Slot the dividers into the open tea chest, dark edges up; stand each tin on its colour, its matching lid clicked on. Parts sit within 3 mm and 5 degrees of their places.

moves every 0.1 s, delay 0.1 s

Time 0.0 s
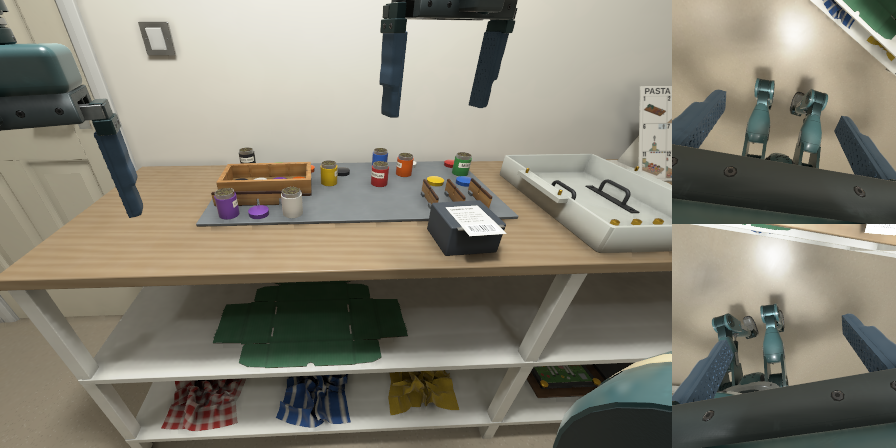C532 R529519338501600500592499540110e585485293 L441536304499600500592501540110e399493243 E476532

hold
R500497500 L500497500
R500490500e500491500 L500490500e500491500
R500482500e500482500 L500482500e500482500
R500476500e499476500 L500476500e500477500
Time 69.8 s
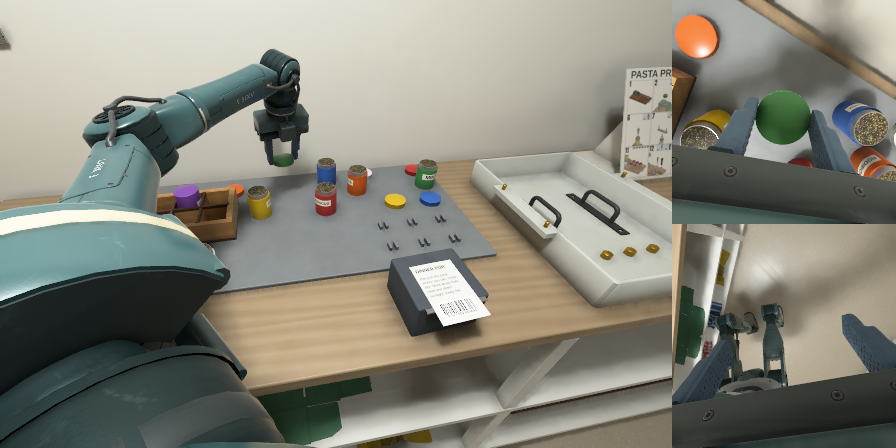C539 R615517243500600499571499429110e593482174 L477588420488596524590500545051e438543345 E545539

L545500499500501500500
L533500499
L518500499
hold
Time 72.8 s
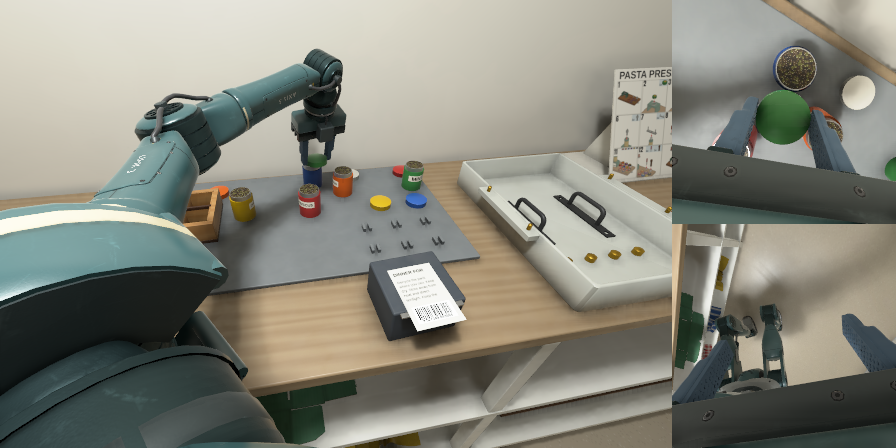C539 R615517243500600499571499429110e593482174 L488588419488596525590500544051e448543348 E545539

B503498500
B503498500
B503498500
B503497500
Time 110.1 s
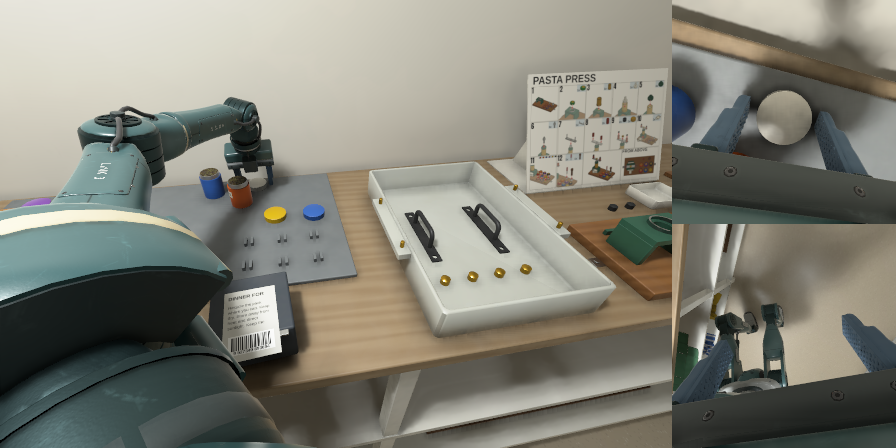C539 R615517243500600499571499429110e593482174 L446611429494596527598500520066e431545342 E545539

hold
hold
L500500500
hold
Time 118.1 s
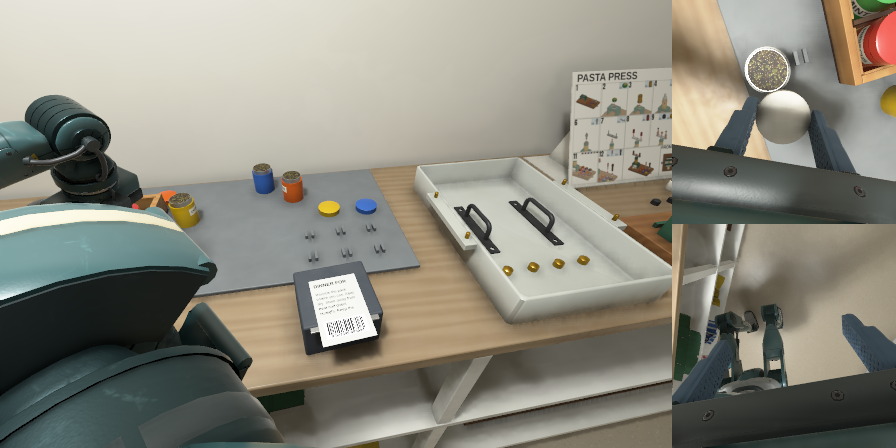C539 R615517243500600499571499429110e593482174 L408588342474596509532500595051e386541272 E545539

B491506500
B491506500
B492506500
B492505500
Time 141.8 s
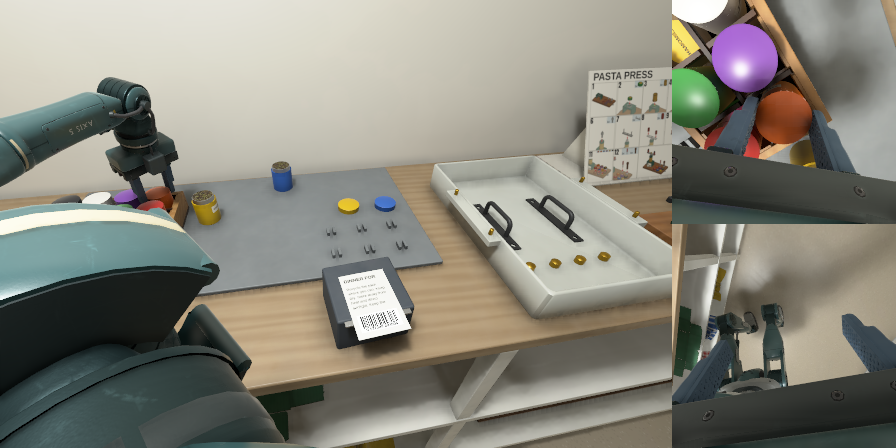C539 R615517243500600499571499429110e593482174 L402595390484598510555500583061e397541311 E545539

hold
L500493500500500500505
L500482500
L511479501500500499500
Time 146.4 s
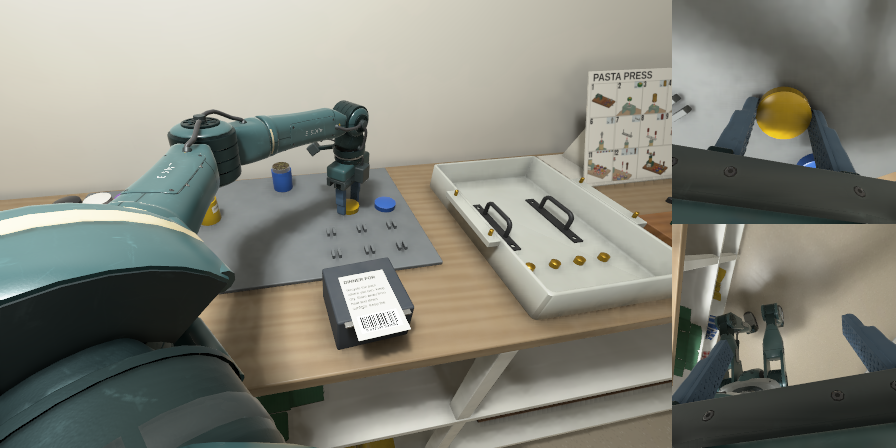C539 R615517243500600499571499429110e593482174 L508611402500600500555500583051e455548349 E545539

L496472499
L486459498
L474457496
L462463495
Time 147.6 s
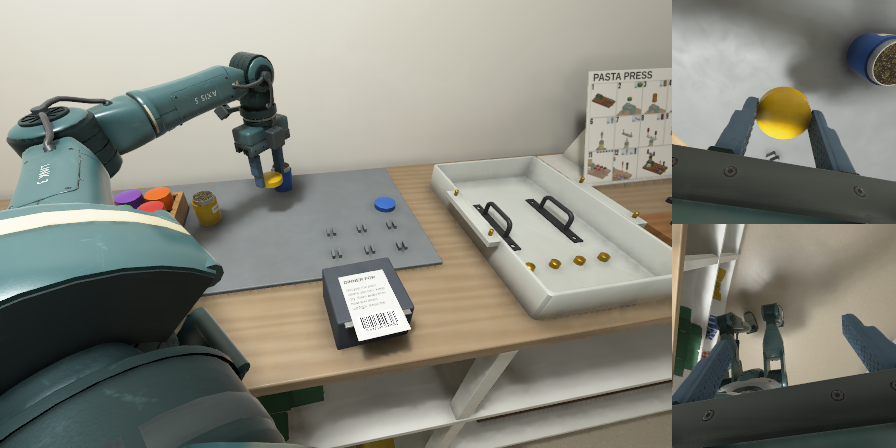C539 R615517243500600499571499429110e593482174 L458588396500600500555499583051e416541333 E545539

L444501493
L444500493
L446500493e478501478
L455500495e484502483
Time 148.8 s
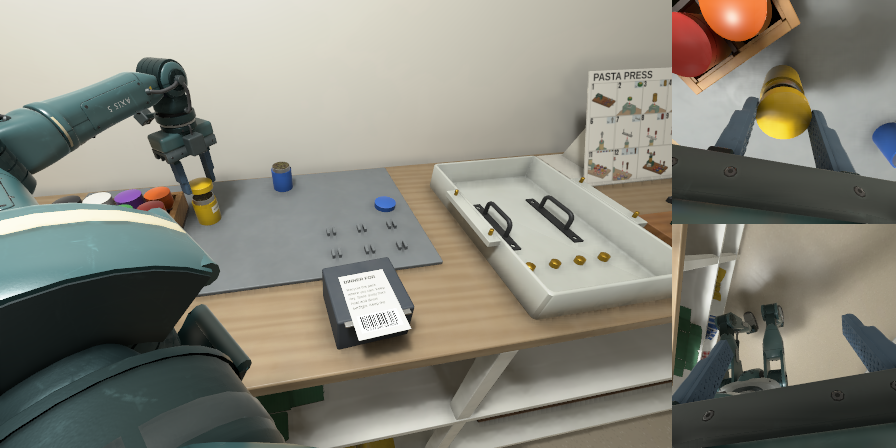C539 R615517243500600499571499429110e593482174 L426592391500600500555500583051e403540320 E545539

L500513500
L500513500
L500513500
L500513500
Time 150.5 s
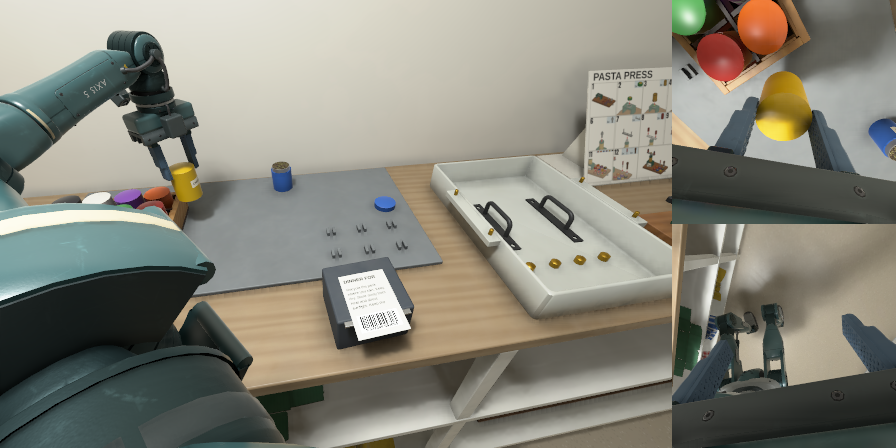C539 R615517243500600499571499429110e593482174 L415574387500600500555500583051e400541316 E545539

Re501500499 L455488481e486492477
L454494480e486484475
L453498480e487479473
L453499480e489481473
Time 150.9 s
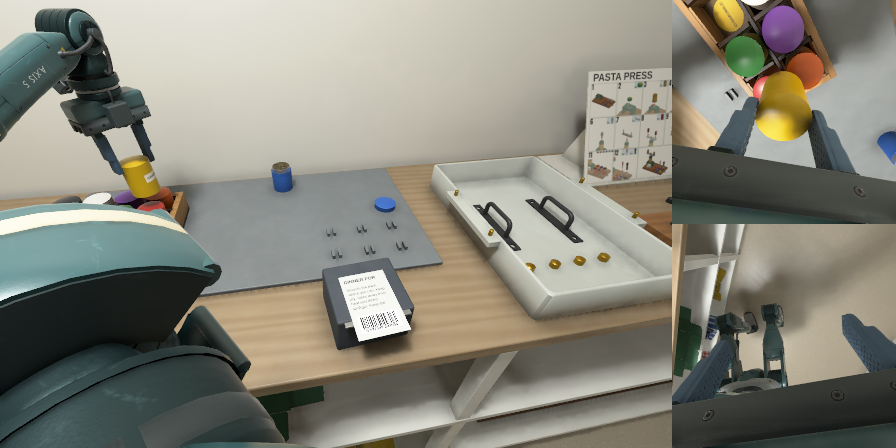C539 R615517243500600499571499429110e593482174 L399571380500600500555500583051e394535306 E545539

L453502480
L455506481
L466510486
L478512491
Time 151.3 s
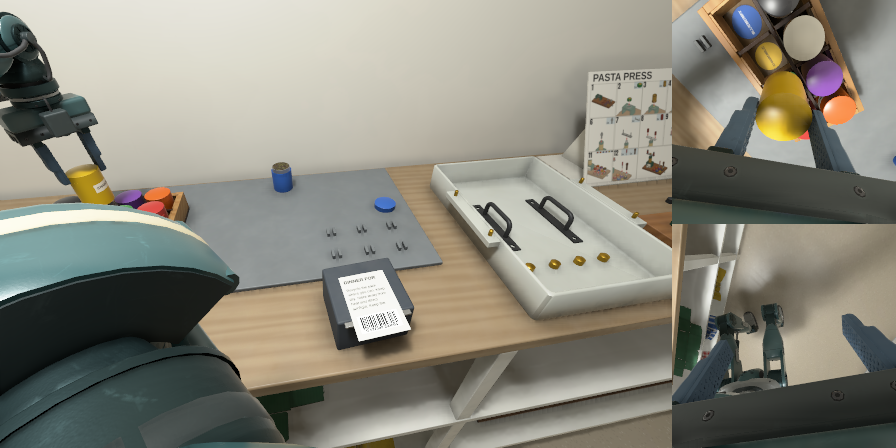C539 R615517243500600499571499429110e594483174 L380573372501600500555500583051e391533298 E545539

L490509496
L497503499
L500500500
hold
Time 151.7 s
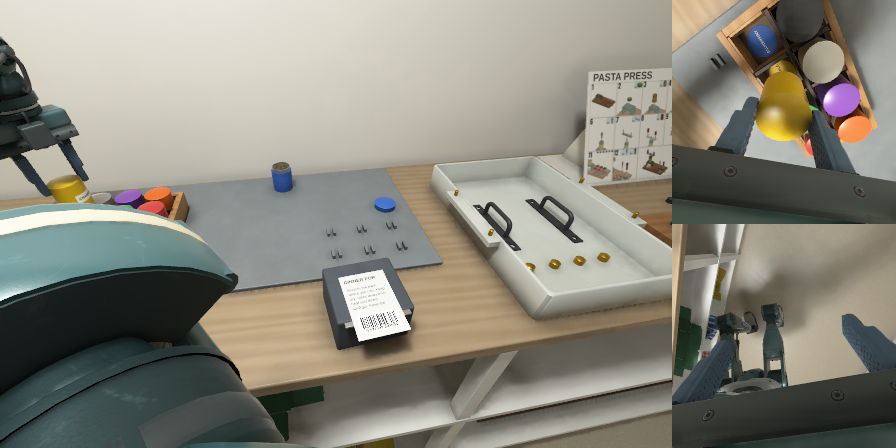C539 R615517243500600499571499429110e594483174 L376576370500600500555500583051e391533297 E545539

L500501500
L500509500
L500518499
L500521499
L500519499
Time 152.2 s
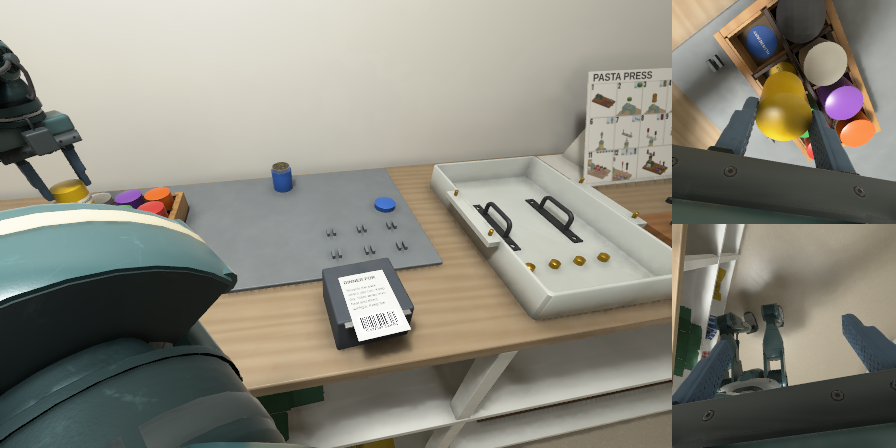C539 R615517243500600499571499429110e594483174 L376582370500600499555500583051e391534296 E545539

L500516500e499507500
L500515500
L500518501
L500522500
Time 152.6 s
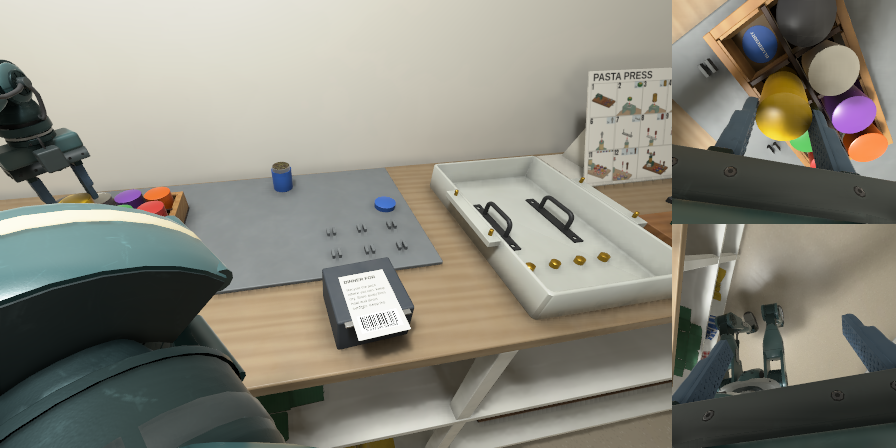C539 R615517243500600499571499429110e594482174 L376587370500600500555500583051e390536296 E545539

L500521500
L500516500
L500508500
hold
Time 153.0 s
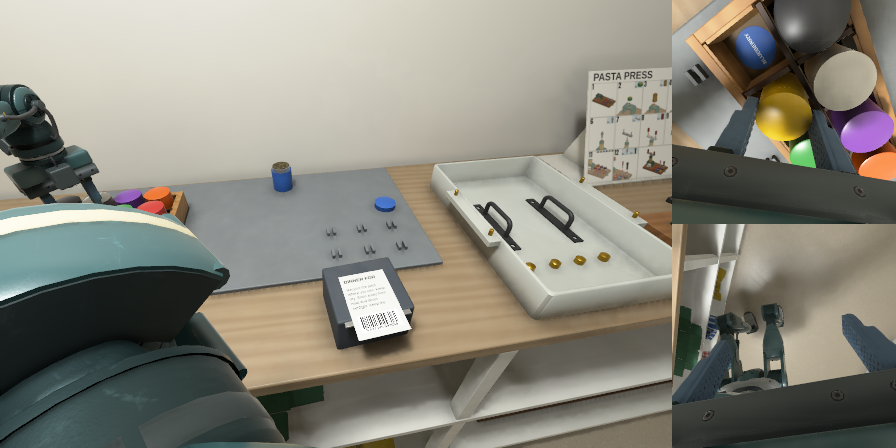C539 R615517243500600499571499429110e594482174 L376595370500600500555500583051e390538296 E545539

hold
L500501500500500500511
hold
hold
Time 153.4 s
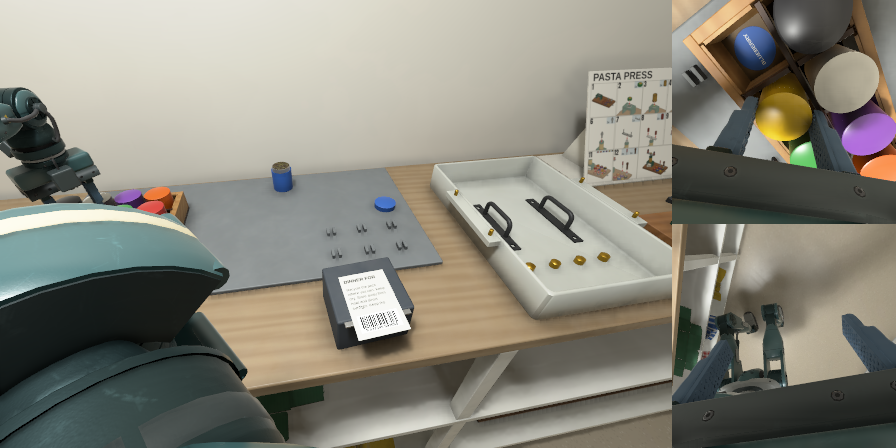C539 R615517243500600499571499429110e594482174 L376595370500600500555500583062e390538296 E545539

hold
L500498500500500500504
L501489500
L504480501500501500500
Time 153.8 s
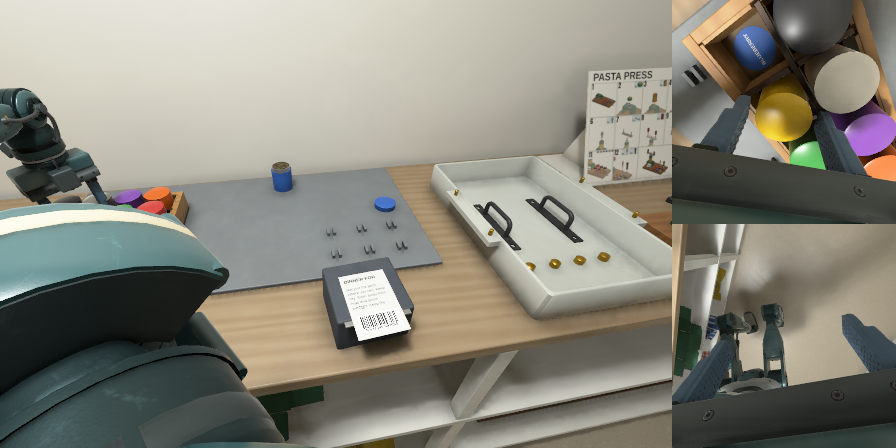C539 R615517243500600499571499429110e594482174 L376594370500600500555500583066e390537296 E545539

L520482504501504500500e500498499
L538491509501506501500e501500503
L550497512501507501500e502502507
L555499513501507501500e503502509
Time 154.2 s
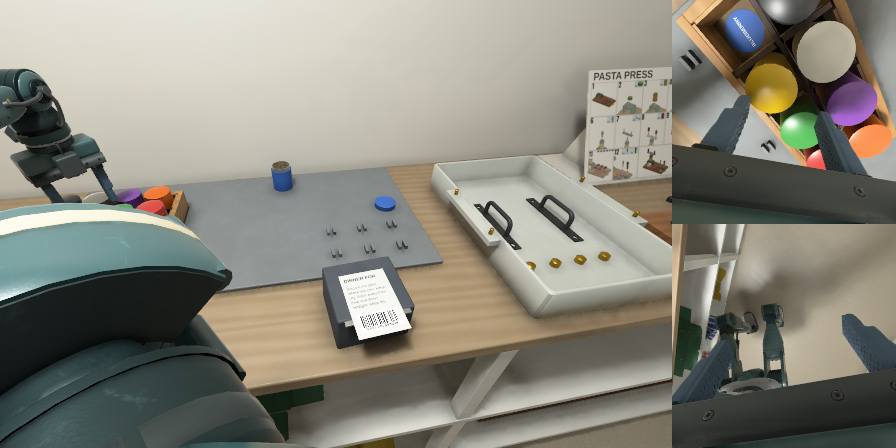C539 R615516243500600499571499429110e593482174 L386588372499600501560500580066e391536297 E545539

L556500513502507501500
L557500513502508501500
L556500513501508501500
L556500514501508500500
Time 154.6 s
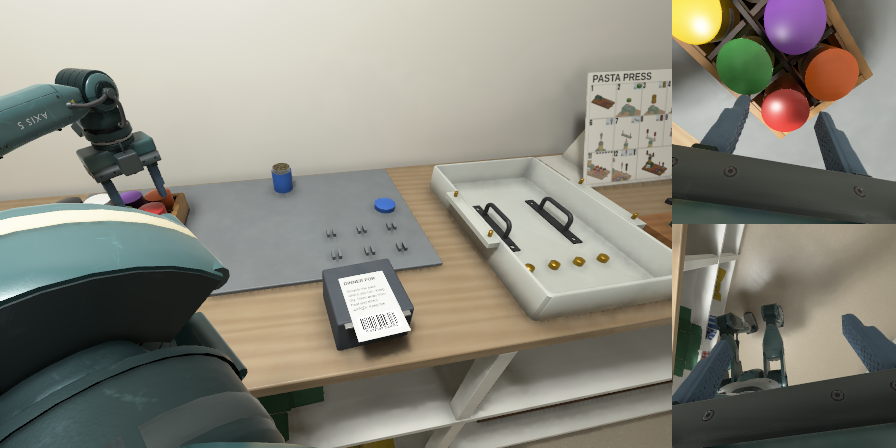C539 R615518243500600499571499429110e594483174 L410590377498600503569499573066e393537304 E545539

L556500514502508500500e513506526
L556500513502508501500
L556499513502508501500
L557500513502508501500
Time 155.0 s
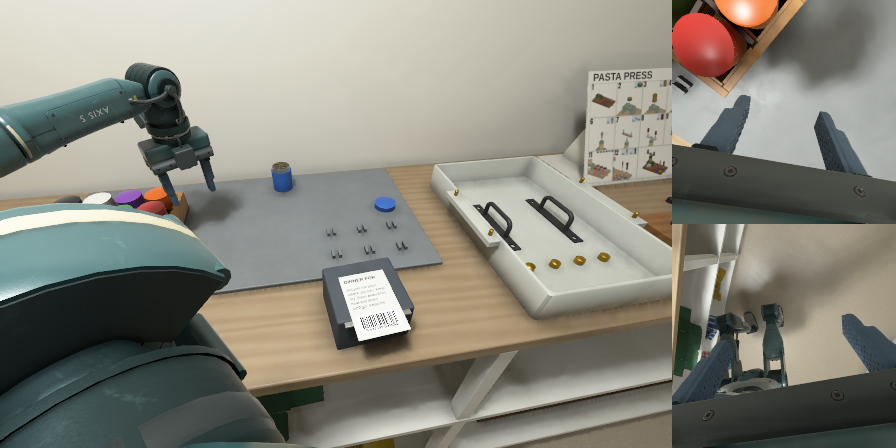C539 R615517243500600499571499429110e594482174 L433589383497600506576498564066e400538315 E545539

L556500513502508501500
L557500513502508501500
L556500513502508501500
L556500513501508501500
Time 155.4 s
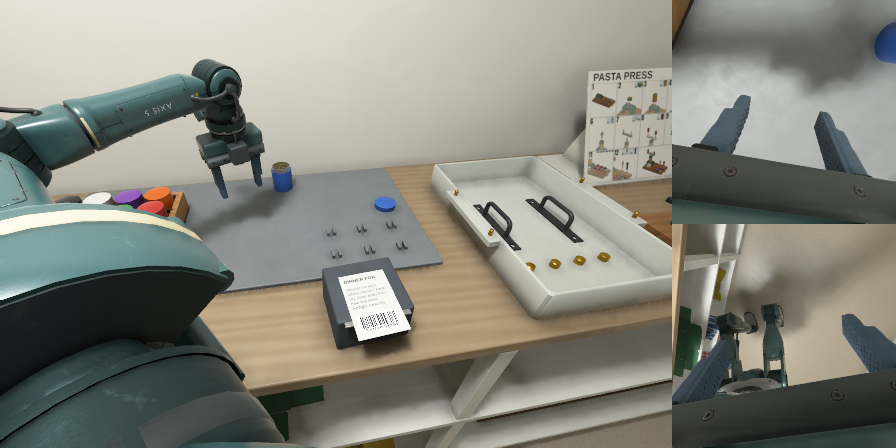C539 R615517243500600499571499429110e593482174 L456589389496600509583498555066e411540329 E545539

L556500514501508501500
L556500513502508501500
L556500513502508501500
L556499513502508501500e544501523
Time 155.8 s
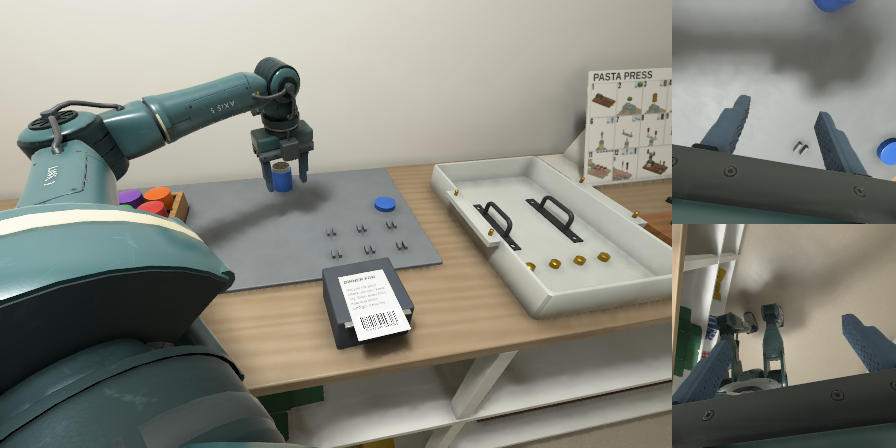C539 R615517243500600499571499429110e593482174 L480589394495599512589499545066e428543341 E545539

L556500513502509501500e547500520
L556499514503508500500e548499517
L557500513502508500500
L557500513502507501500
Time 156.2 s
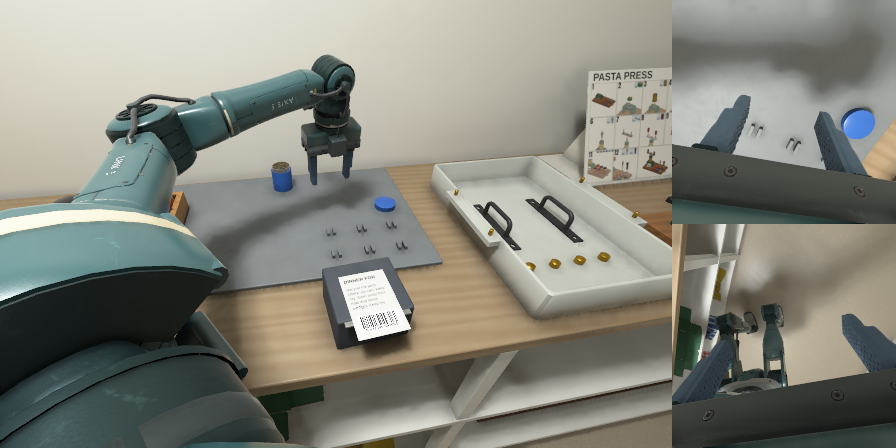C539 R615517243500600499571499429110e594482174 L506589400496599515594499533066e448543348 E545539

L557501513502507501500
L554503513502507501500
L544506511502507501500
L531508508502506500500
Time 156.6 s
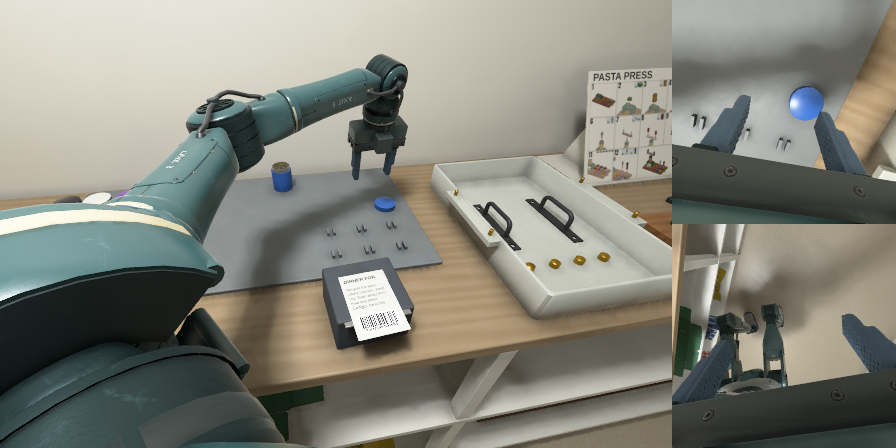C539 R615517243500600499571499429110e593482174 L526590405496598517597500524066e472542349 E545539

L516506504
L505503502501501500500
hold
L499500500
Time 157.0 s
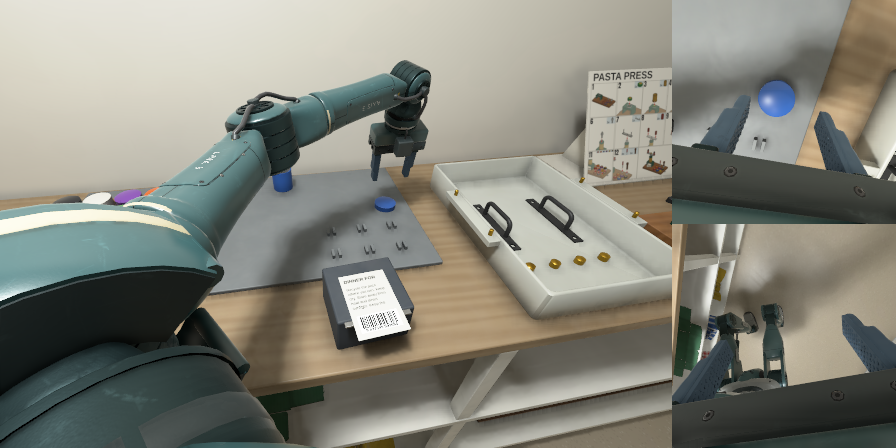C539 R615517243500600499571499429110e594482174 L532592406496598519598500520066e477543348 E545539

hold
hold
L498512499
L497525497
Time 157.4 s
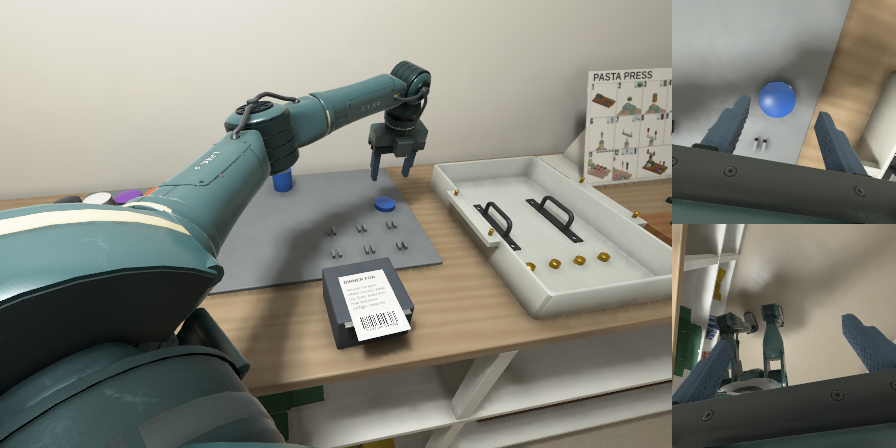C539 R615517243500600499571499429110e593482174 L532592406496598519598500520066e476543349 E545539

L497536497499501500500
L498539498
L499533499
L500524500
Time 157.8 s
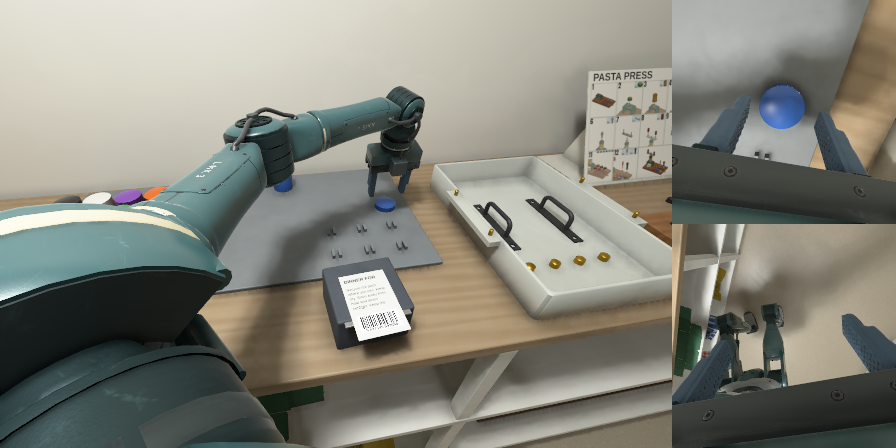C539 R615517243500600499571499429110e593482174 L531607405496598518598500519066e474550348 E545539

L500511500
L500504500
hold
L500500500500500500475
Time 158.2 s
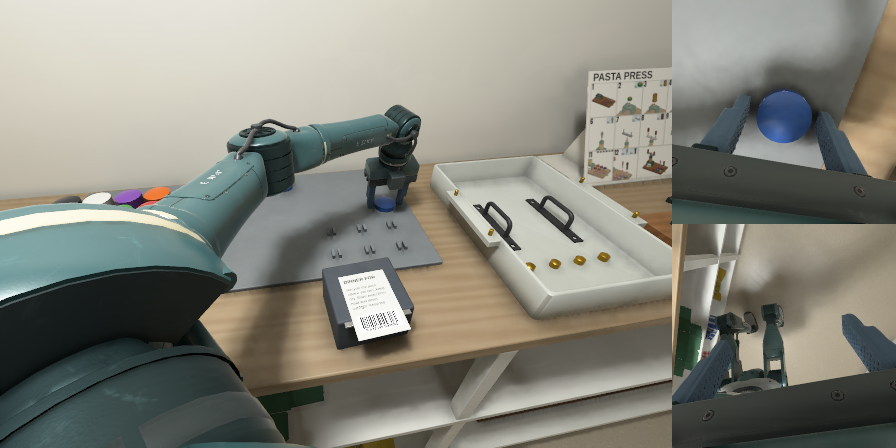C539 R615517243500600499571499429110e594482174 L531611405496598518598500519066e475551348 E545539

hold
hold
hold
hold
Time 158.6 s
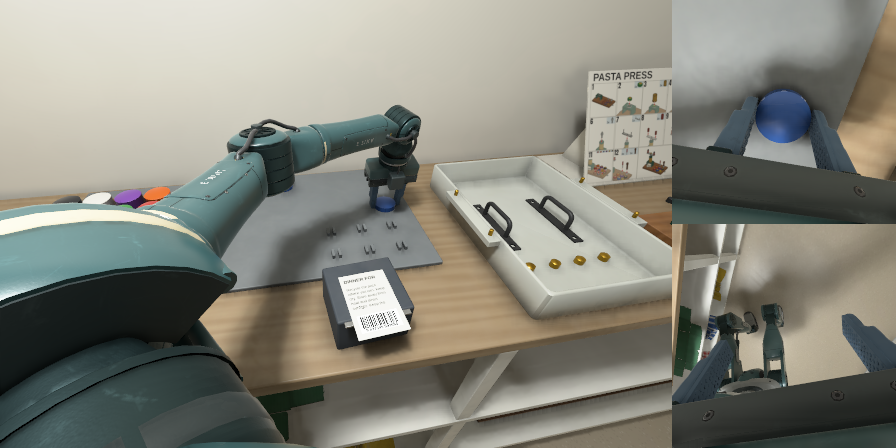C539 R615517243500600499571499429110e593482174 L531611405496598518598500519051e475551348 E545539

hold
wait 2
L499487501
L496473502
L487460504
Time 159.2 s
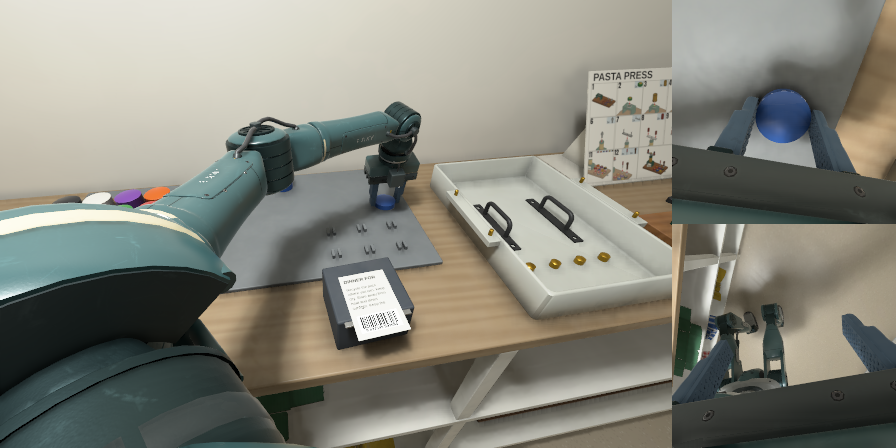C539 R615517243500600499571499429110e593482174 L530604406496598518598500519051e474549348 E545539

L476457507
L464462512
L456472514500500500500
L451484516
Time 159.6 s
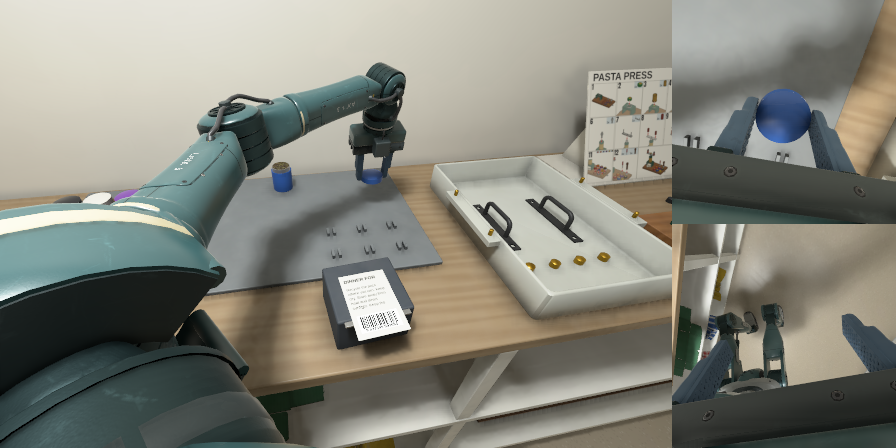C539 R615517243500600499571499429110e594482174 L514589411497598518598500519051e463543349 E545539

L448491517
L447496518
L447499518
L447501518501499500500
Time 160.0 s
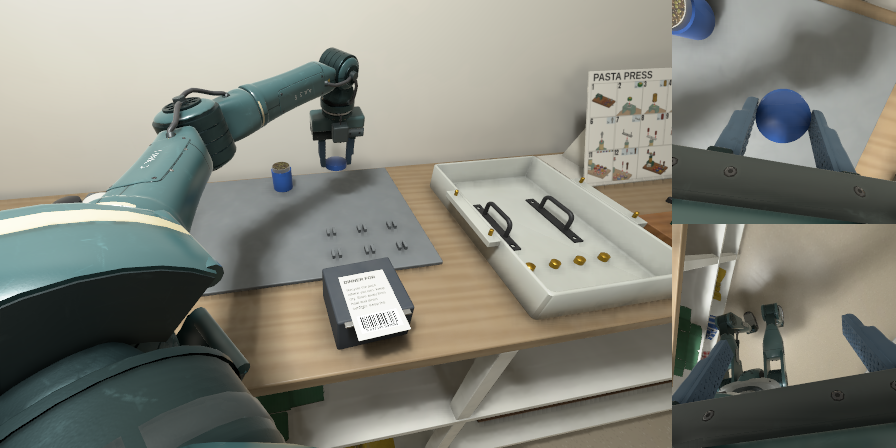C539 R615517243500600499571499429110e594482174 L495588417496598518598500519051e451542348 E545539

L446501518
L447500518
L449501518
L457502514
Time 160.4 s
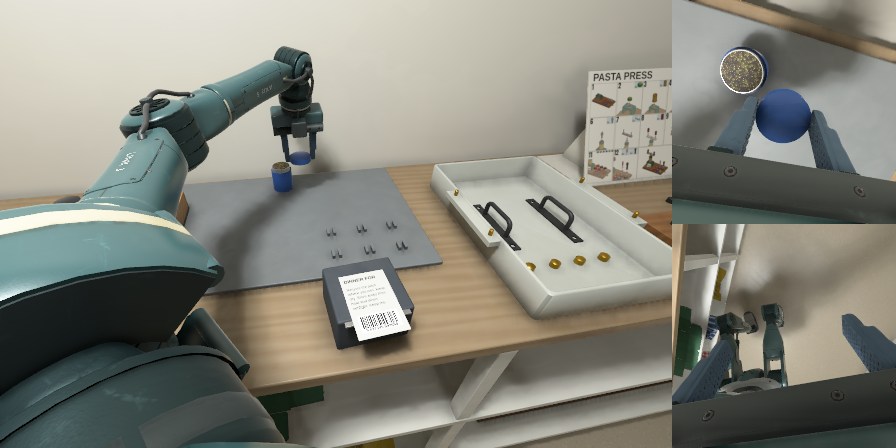C539 R615517243500600499571499429110e594482174 L473588425497598518598500520051e443542347 E545539

L469502510
L483502506
hold
hold
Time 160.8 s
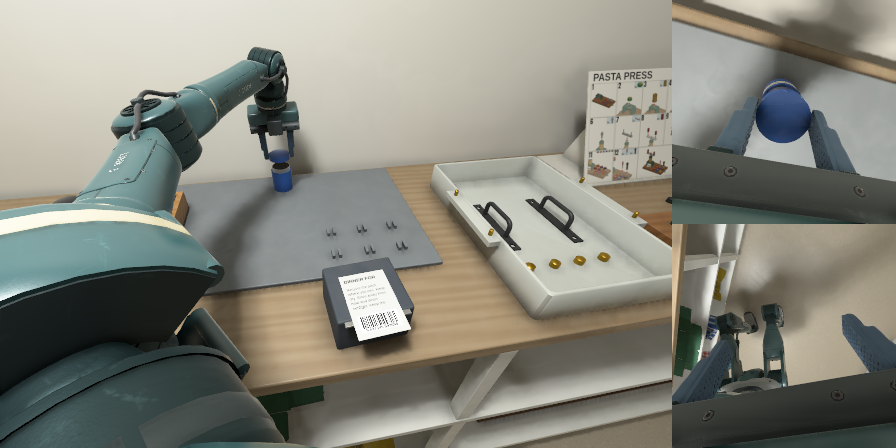C539 R615517243500600499571499429110e594482174 L465589428496598519598500520051e442542346 E545539

hold
L501507499
L501513499499500501500
L500515499
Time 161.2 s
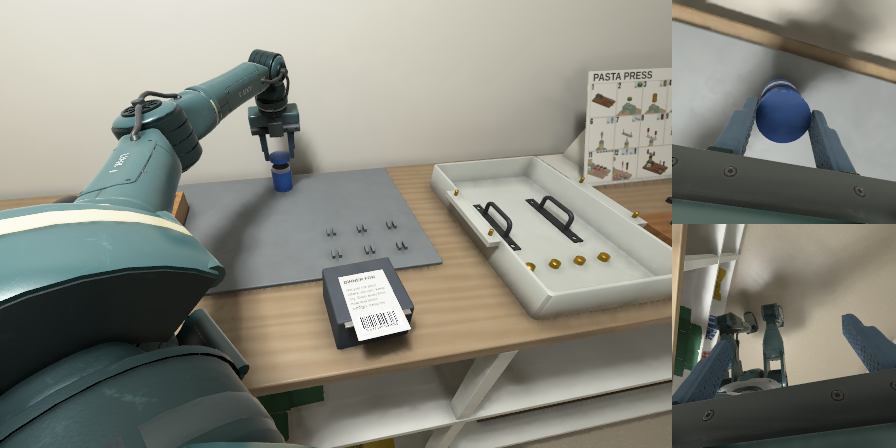C539 R615517243500600499571499429110e594482174 L465592427496598518598501520051e442542346 E545539

L501513500
L500513500
L500514500
L500514500
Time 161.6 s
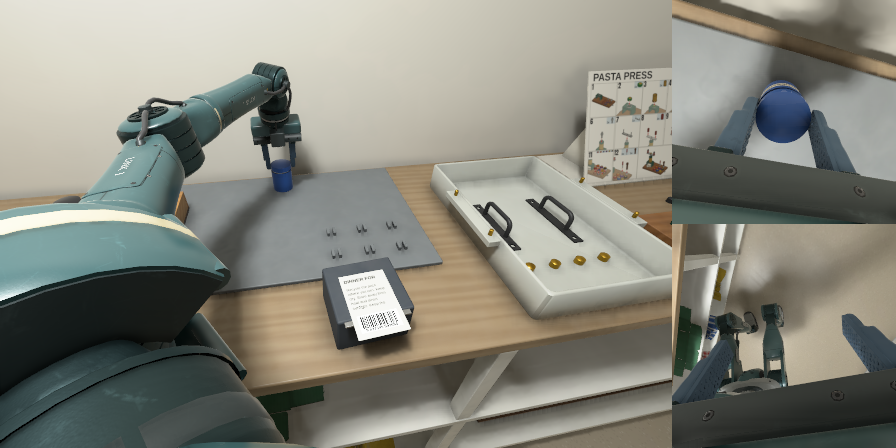C539 R615517243500600499571499429110e593483174 L465597427496598518598501520051e443544347 E545539

L500515500
L500516500
hold
hold
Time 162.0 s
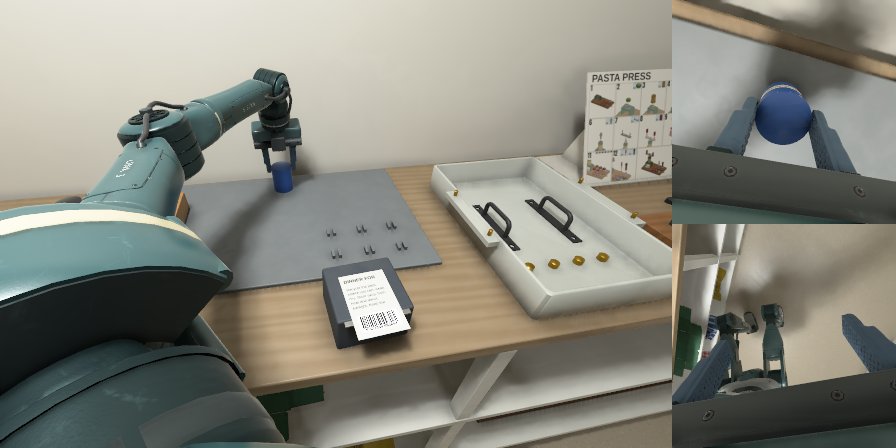C539 R615517243500600500571500429110e593483175 L465598428495598519598501520051e442545347 E545539

L499499500
L498483499
L491463495
L483450489500499500500
L470455482500495500500
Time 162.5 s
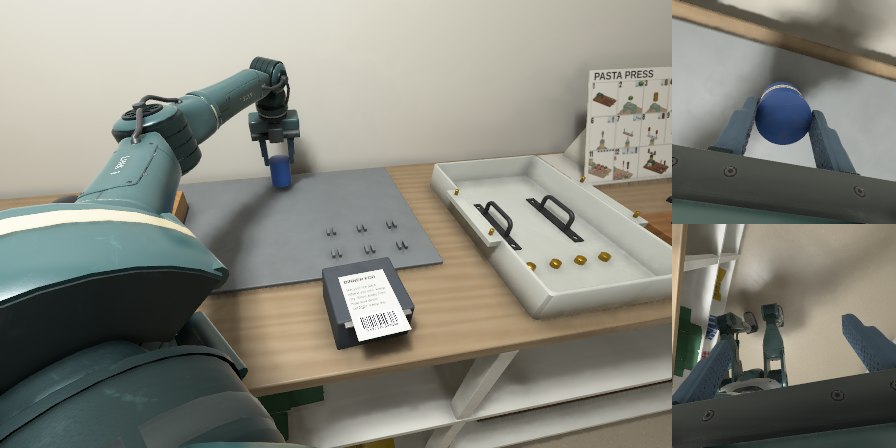C539 R615517243500600499571499429110e593482174 L462588426495598518598501520051e438541345 E545539

L460467478500490500500
L452479473500487500500
L450487471500488499500
L449495471499489499500
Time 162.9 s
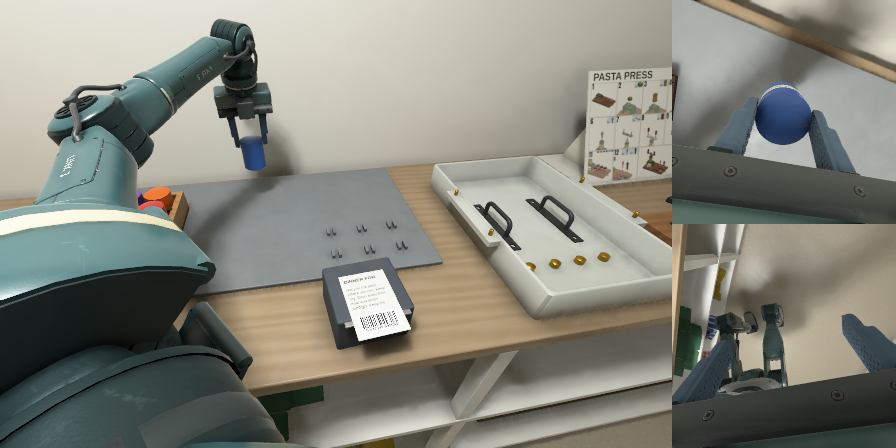C539 R615517243500600499571499429110e594482174 L446575416493598518594501534051e421539337 E545539

L449499471499489500500
L449500471500489500500
L449500470500489500500
L449500470500489500500e471503469
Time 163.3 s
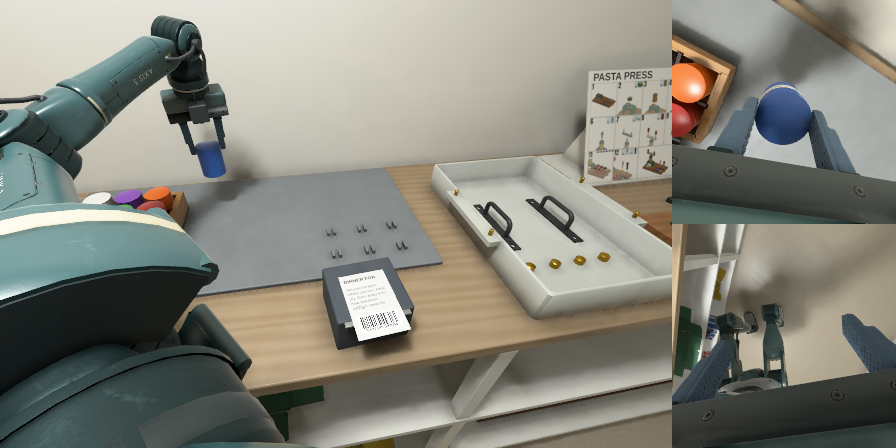C539 R615517243500600499571499429110e594482174 L422575402491598516587500550051e406539324 E545539

L449500471500489500500e475504469
L449500471500489500500e477504469
L449500470499489500500e480503470
L449500470500489500500e484503471
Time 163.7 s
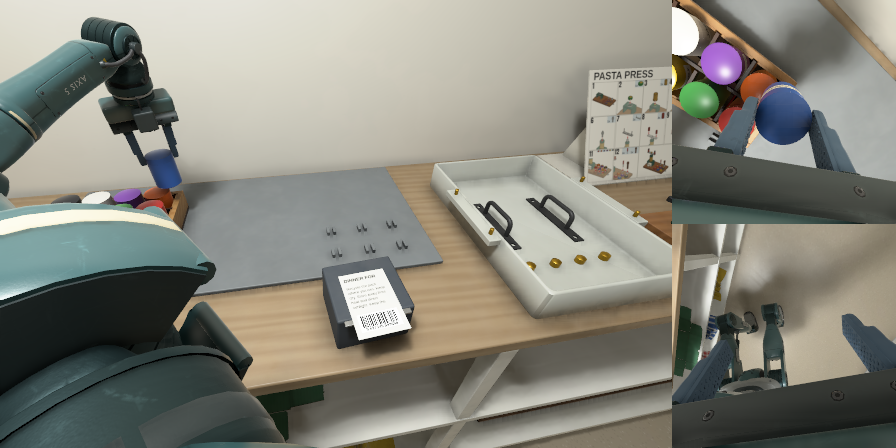C539 R615517243500600499571499430110e593482174 L401574390488598514578500563051e397541311 E545539

L449500470500489500500e485503471
L449500471500489500500e488503473
L448500471500490500500e490503476
L449501471500491500500e491500476
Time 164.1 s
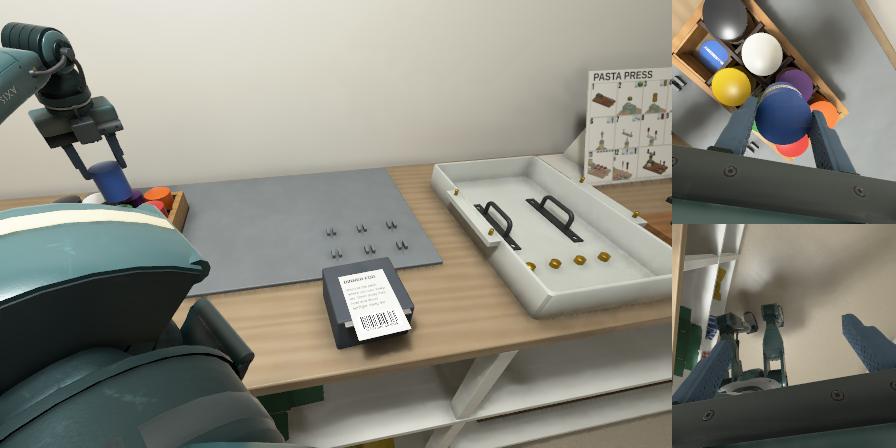C539 R615517243500600499571499429110e593482174 L379575378487598513567500574051e391542299 E545539

L451501471500491501500e493501478
L459501476500491501500
L470502482500491500500
L484502491500494500500
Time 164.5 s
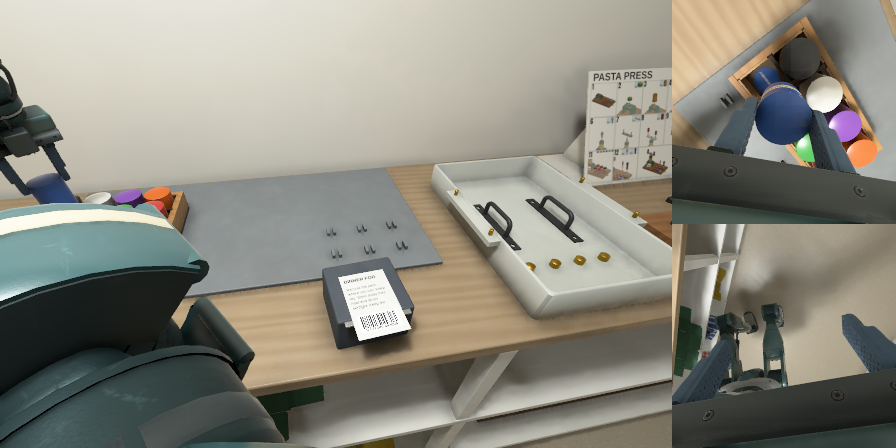C539 R615517243500600499571499429110e594482174 L362575368485598511557500582051e389542292 E545539

L494500497
hold
hold
L501510500
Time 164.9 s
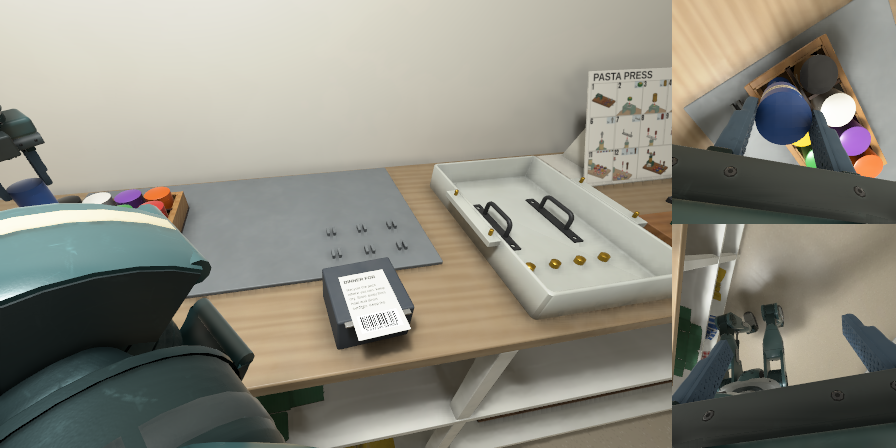C539 R615517243500600499571499429110e593482174 L360575367484598511555500583051e389542291 E545539

L500519500
L500522500
L500519501500500500500
L500516500e500508499
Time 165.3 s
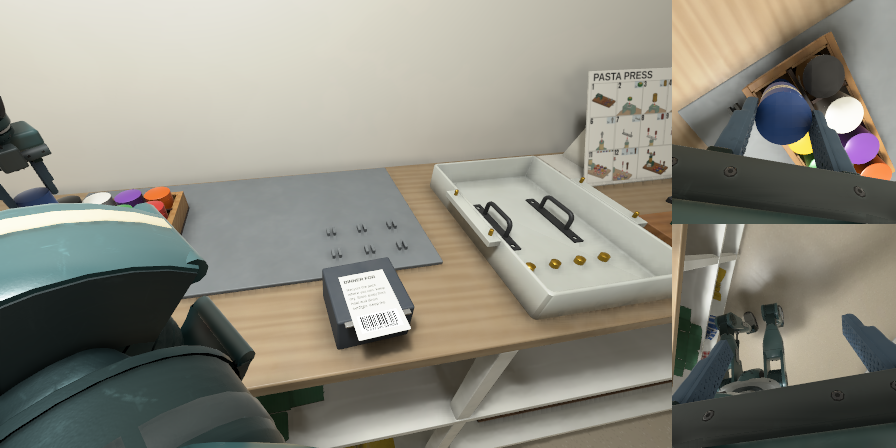C539 R615517243500600499571499429110e594482174 L360583367484598511555500583051e389544290 E545539

L500515500
L500518500
L500522500
L500521500
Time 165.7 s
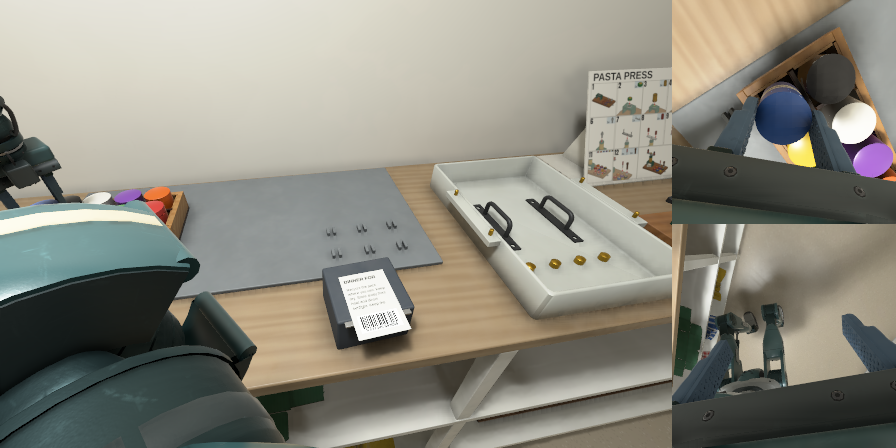C539 R615517243500600499571499429110e593482174 L360591367484598510555500583051e388547289 E545539

L501516500
L501508500
hold
hold
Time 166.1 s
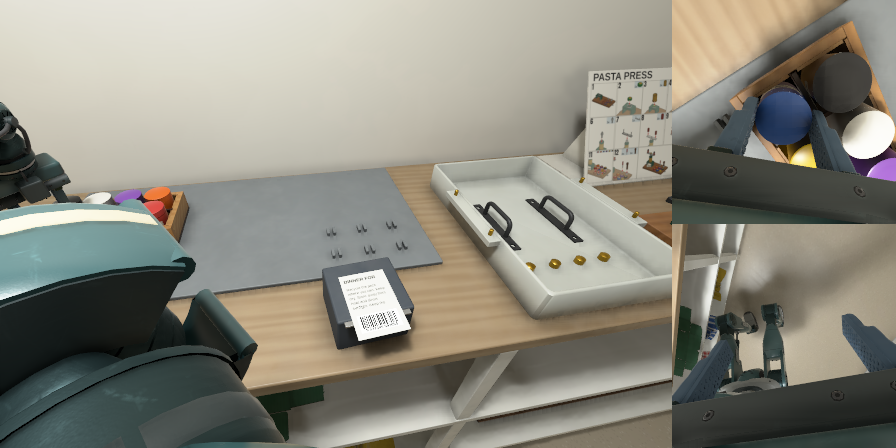C539 R615517243500600499571499429110e593482174 L360595367484598511555500583051e388548289 E545539

L500502500499500500510
hold
hold
hold
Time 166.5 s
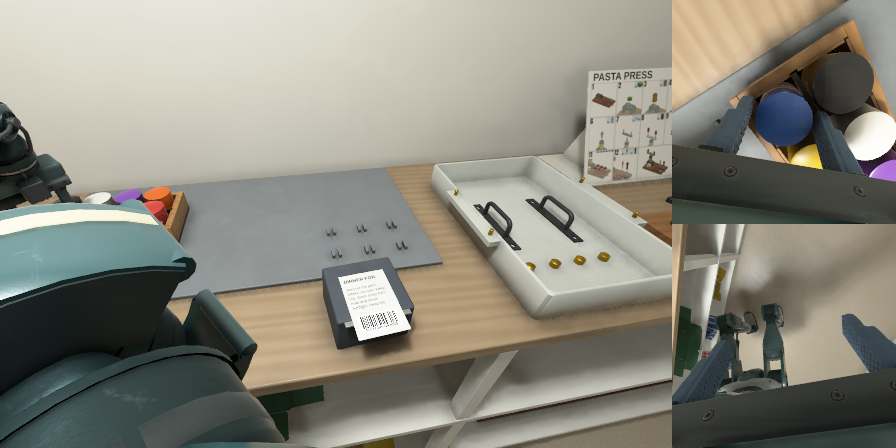C539 R615517243500600499571499429110e594482174 L360596367483598510555501583061e389548289 E545539

R501502499 L500498500
R503511495501500499500 L500489500
R506523489502500498500 L502479500e500496502
R510536481503500497500 L516475503499500498500e501496506
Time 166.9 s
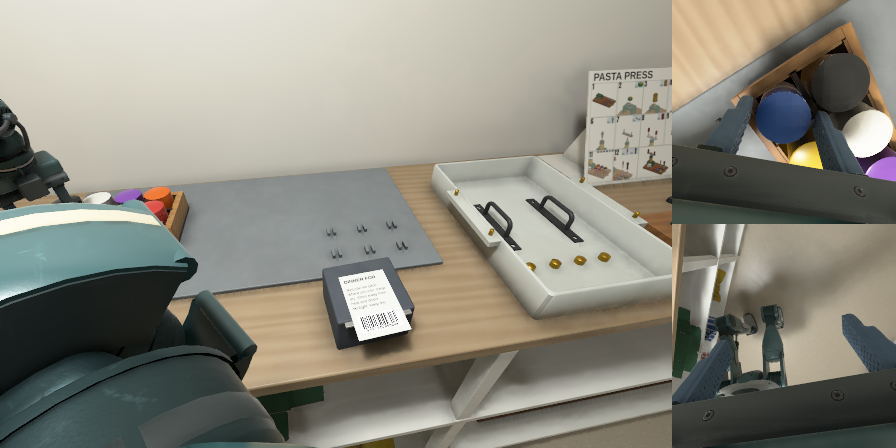C539 R616522241502600501571499430110e595485170 L361591367484598510555501583061e389547289 E545539

R513545478503500497500 L531478506498500496500e502497508
R514548477504500497500 L543487508497500495500e503499510
R514548477504500497500 L548495509497500495500
R514548476504500496500 L551500510497500495500
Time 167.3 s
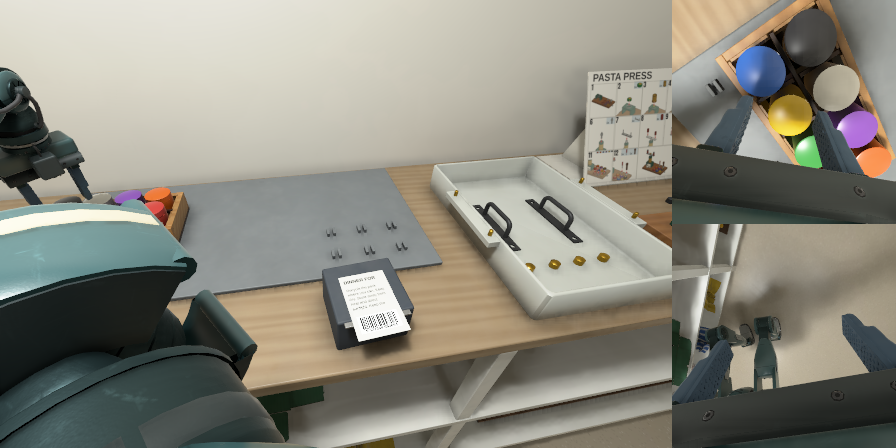C539 R622545231507600507571500430110e600498156 L379587371491599506555500583061e390547293 E545539

R514548476503500496500 L552501510497500495500
R514547476503500497500 L551500510496500494500
R513547476503500497500 L548500509496500494500e505492516
R512544478503500497500 L537500507497500496500e505495513
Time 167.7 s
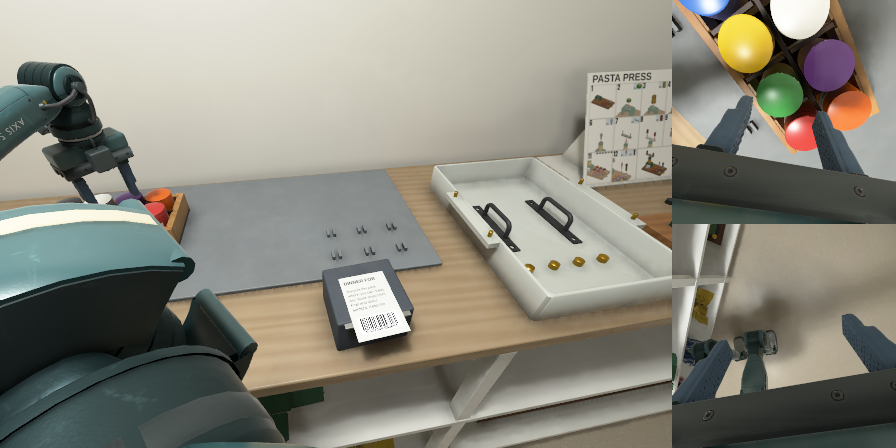C539 R627561222511599511571500430110e603520143 L398586374497600502555500584061e391545300 E545539

R511540481503500497500 L526500504498500497500
R511540482503499496500e499597496 L516499503
R512545480503500496500e487591498
R512543478503501497500e476563492 L501500501
